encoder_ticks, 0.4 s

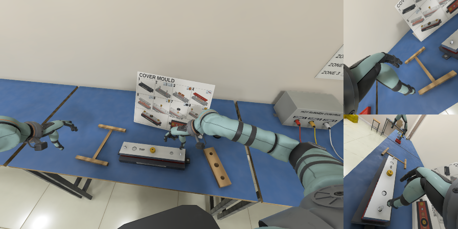R joints 27 52 -40 114 80 -57 18, 404 -124 109, -8 23 -97, 66 74 12, 41, tips 13 3 105, 13 75 105, 5 37 62. L joints 48 75 -56 107 78 -49 41, 500 274 172, 1 -7 -100, -92 39 -4, 70, tips 13 2 104, 20 -81 105, 5 -81 106. Torso joints 320. Base. Head -16 45. Camera 99 -22 648, 64 -19 -74, -27 -96 2
2356,2636,1588,3344,2953,1401,2250,41,13,3,105,13,75,105,5,37,62,2595,2900,1408,3268,2933,1493,2514,70,13,2,104,20,-81,105,5,-81,106,320,0,0,2048,1868,2557

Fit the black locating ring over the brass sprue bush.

2217,2680,1682,3378,2886,1480,2347,42,13,2,105,13,76,105,5,37,62,2596,2900,1408,3268,2933,1492,2514,70,13,2,104,20,-81,105,5,-81,106,320,0,0,2048,1868,2557
